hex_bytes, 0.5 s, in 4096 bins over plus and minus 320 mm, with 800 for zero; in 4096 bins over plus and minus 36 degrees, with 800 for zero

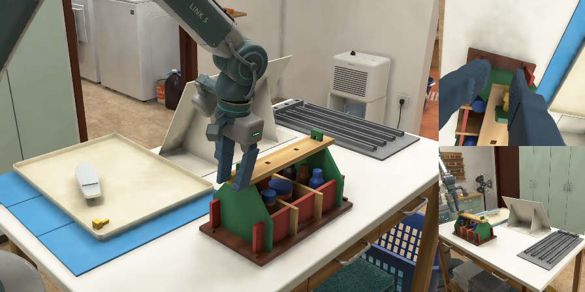R 11 468 890, -10 99 9, -69 -13 71, 28. Base. Camera 1513, 0 41 91, 100 1 0

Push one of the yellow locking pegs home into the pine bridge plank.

7888007FE800800800AF07FE800800
